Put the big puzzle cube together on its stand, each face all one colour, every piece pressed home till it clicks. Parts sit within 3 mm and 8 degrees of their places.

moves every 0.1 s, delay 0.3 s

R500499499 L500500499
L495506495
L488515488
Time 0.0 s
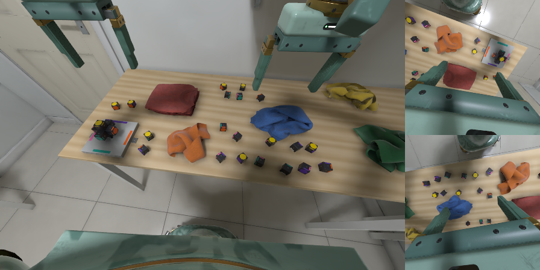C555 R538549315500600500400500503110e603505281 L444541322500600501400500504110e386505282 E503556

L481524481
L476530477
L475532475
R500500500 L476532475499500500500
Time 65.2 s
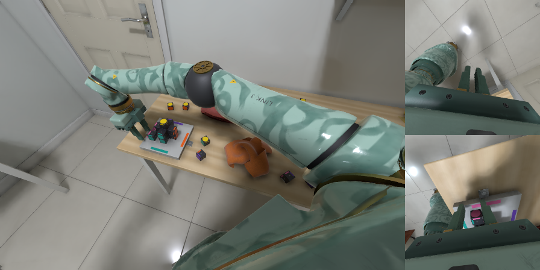C551 R437608332517598495528500596036e498543316 L399572244500600500456500590012e370542182 E470552

R511499495
R512499496e515503511
R512499496
R511500497
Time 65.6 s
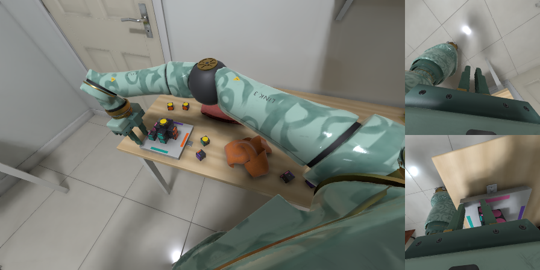C551 R439608327517598496527500596036e502542320 L399572244500600500456500590012e370542182 E470552

R507498498
R501498500
R497492500501500505500
R496482499504500514500
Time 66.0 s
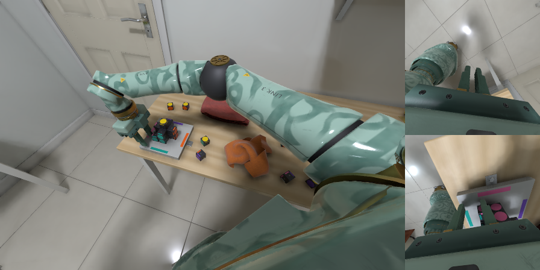C551 R443608326517598496527500596036e507543324 L399572244500600500456500590012e370542182 E470552

R505481497505500515500
R518490493503500508500
R519501493
R510507496
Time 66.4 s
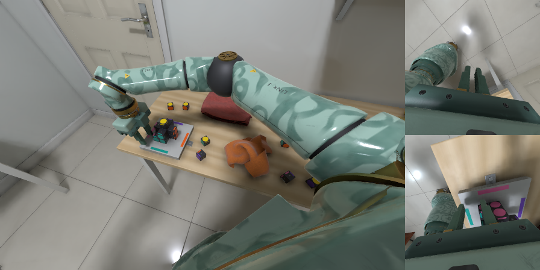C551 R443603325504600499527500596036e516542329 L399572244500600500456500590012e370542182 E470552

R503510499
R501512500
R501514500
R501516501
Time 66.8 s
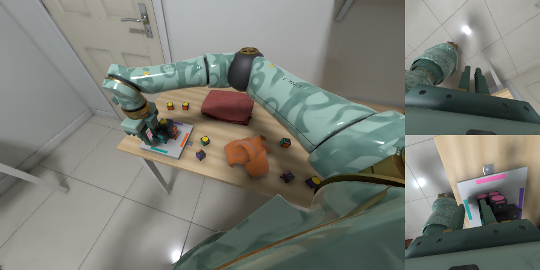C551 R448604323500600501527499596036e521543331 L399572244500600500456500590012e370542182 E470552

R501516501498500500500
hold
R501508500
R500494500
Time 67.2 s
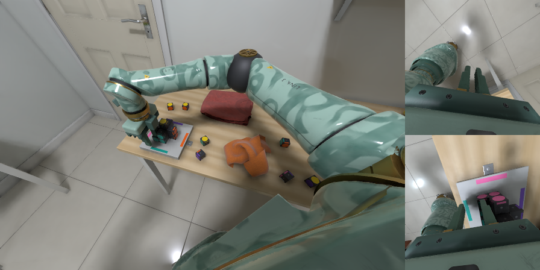C551 R448604324500600502527498596036e520543332 L399572244500600500456500590012e370542183 E470552

R500479500
R500465499
R501461498
R500462499
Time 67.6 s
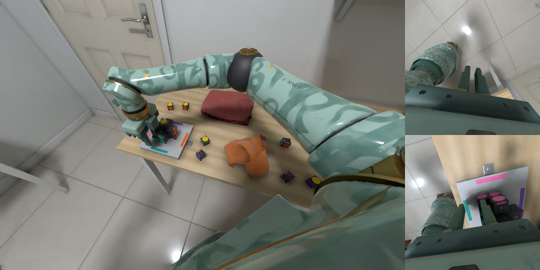C551 R448602323500600501527499596036e521540331 L399572243500600500456500590012e370542182 E470552

R500470500
R500484499
R500495499
hold
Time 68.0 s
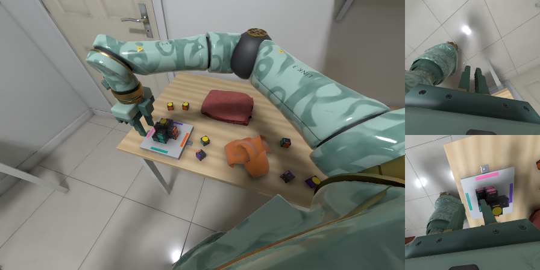C551 R448585323500600500527500596036e521531331 L399572244500600500456500590012e370542182 E470552

hold
hold
R518501506500509499500
R536503513500518498500
R548505517499523498500
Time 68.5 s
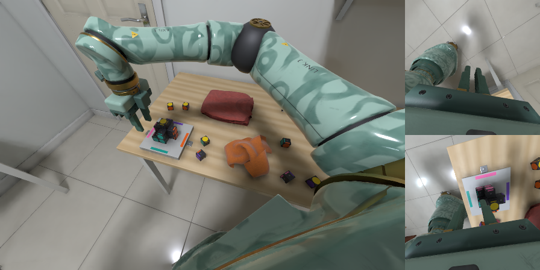C551 R448583323500600500527500596036e521530331 L399572244500600500456500590012e370542182 E470552

R554505519498526498500
R557505519498527498500e554511508
R557506519498528498500
R556506520498528498500
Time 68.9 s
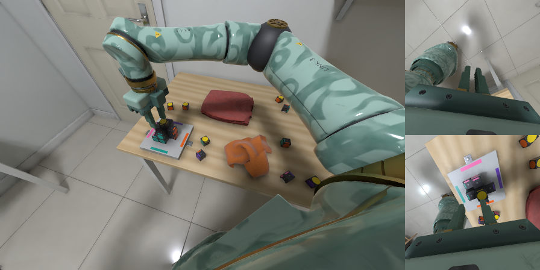C551 R464585330502600499553500585036e539532336 L399572244500600500456500590012e370542182 E470552

R556505520498527497500
R556505519497527498500
R556506519497528499500
R556506520497528499500
